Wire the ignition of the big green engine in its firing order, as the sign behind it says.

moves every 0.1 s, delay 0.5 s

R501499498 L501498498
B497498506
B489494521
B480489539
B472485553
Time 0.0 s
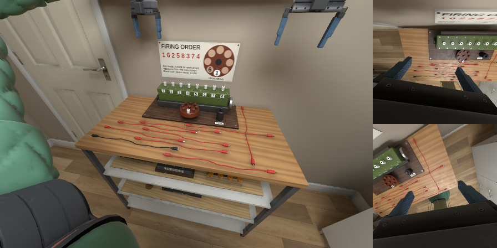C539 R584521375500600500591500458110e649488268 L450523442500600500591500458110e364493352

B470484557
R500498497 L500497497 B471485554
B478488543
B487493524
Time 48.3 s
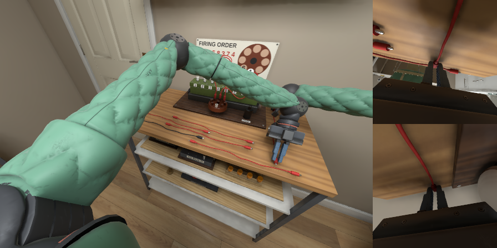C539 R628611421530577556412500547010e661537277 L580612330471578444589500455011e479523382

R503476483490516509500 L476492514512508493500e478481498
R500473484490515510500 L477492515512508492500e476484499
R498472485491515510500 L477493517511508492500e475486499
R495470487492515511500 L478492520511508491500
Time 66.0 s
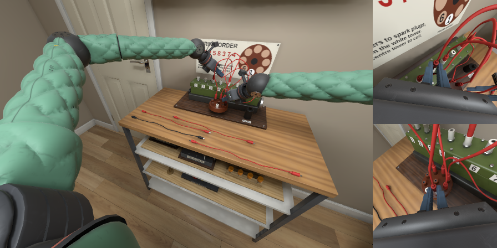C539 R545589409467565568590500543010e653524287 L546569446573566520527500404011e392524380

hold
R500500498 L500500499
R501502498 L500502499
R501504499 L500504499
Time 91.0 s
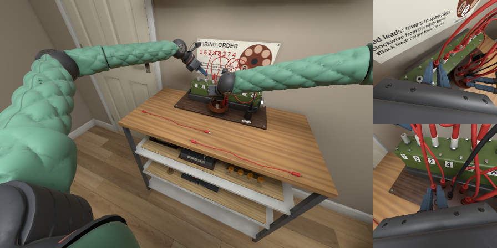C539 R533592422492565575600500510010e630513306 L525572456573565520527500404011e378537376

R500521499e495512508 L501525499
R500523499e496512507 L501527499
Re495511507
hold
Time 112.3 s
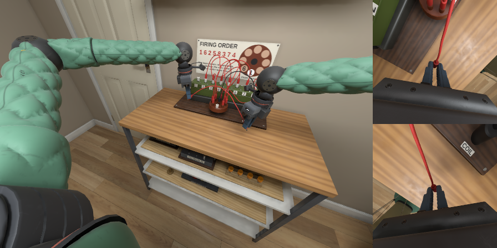C539 R557596366492598516590500543010e652507279 L499587419519598499497500400011e371527371

R482488533516512504500e481501522 L512480532503493484500e505509505
R485489533516512503500e481505523 L511480533503493484500e506511506
R489492531515511502500e482508523 L510483531503494485500e507511506
R491492529515511501500e483510523 L510484530503494486500
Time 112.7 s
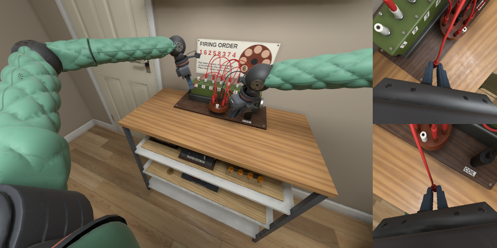C539 R546592381490592538596500527010e646505286 L504579433540592502507499400011e370530371

R494494525513510500500e485511521 L509488526503494488500
R498496522511508500500e487512518 L508490521503495490500
R500500518509507500500e488513517 L508495517503496492500
R501505516508506500500e490515516 L508500515502497493500
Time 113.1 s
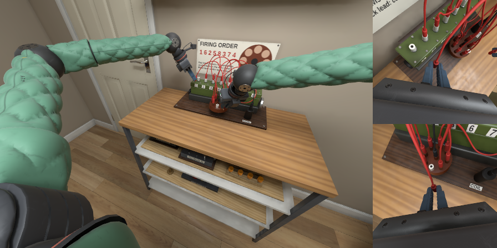C539 R539588395494581558600500510010e639505294 L508572446558581510517500401011e370533372

R501506511506504500500 L506503511502498495500
R501505506 L504503505
L502500500
L501498497500499500500
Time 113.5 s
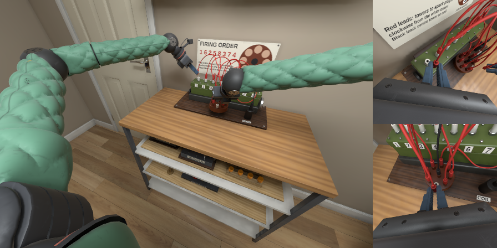C539 R537587406502570571600500497010e635508299 L512568457569570517524500403011e371535373

hold
hold
hold
hold
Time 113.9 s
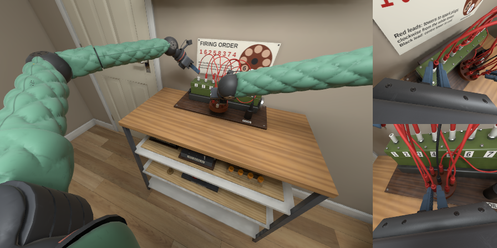C539 R537589410506566575600500492010e633510302 L514570461573565520526500403011e372537373

hold
R502498497 L502497498
hold
hold
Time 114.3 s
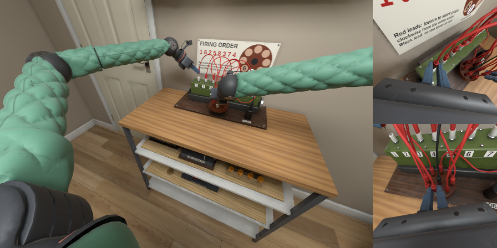C539 R537589410506566575600500492010e633510302 L514570461573565521527500404011e372537373

R500499499
hold
hold
R500500499 L500499498
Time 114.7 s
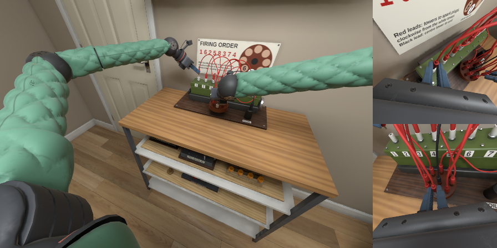C539 R538589410506566575600500492010e634510302 L514570461573565520527500404011e372537373

R501501498 L500501498
R501504498 L500504498500500499500
R501505499 L500506499
R500507499 L500507499
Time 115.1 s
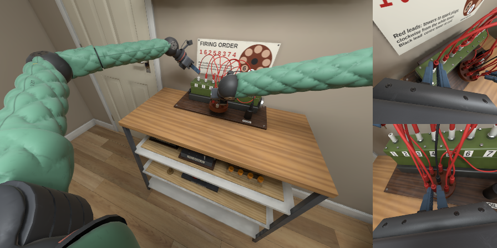C539 R537589410506566575600500492010e634511302 L514570461573565520527500404011e372537373

R500508499 L501508498
R500511498 L501511498
R500514499e496511508 L501513499
R500517499 L501518499
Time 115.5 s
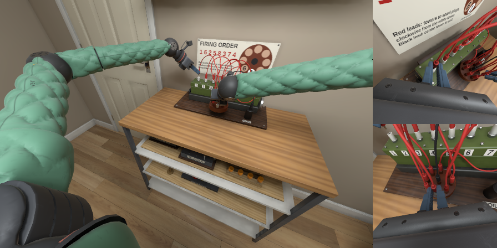C539 R538591410506566575600500492010e634512302 L514571461573565520527500404011e372538373

R500519499 L501523499
R501521499 L501525499
R501524499 L501527499
hold
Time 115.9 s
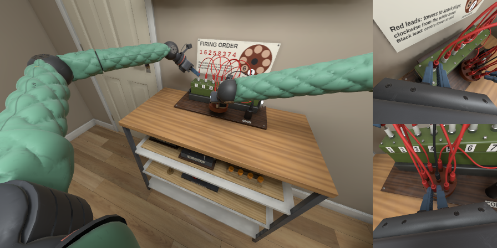C539 R538594410506565576600500492010e634515304 L514574461574564521527500404011e372541374

R501523500 L501522499
R501518500 L501517499e509497505
R501512500 L501511499
R501505499 L501504499
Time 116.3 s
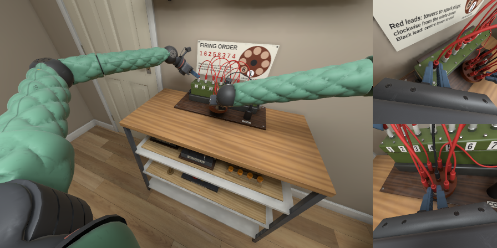C539 R538596412506562578600500492010e635518307 L514576463576561523528502404011e372543376

R501499499 L501498499
R501497499e496495501 L501497499
hold
hold
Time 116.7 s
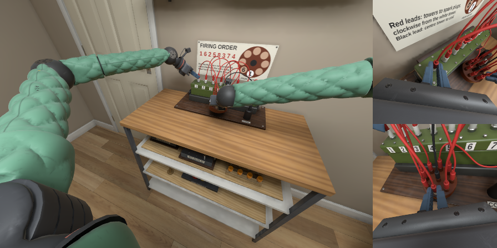C539 R538595412506562578600500492010e634517307 L514576464576561522527501404011e372543377

hold
R500499499500500500511 L500498499501500500510
R500500499 L500499499
R501501499 L500500499
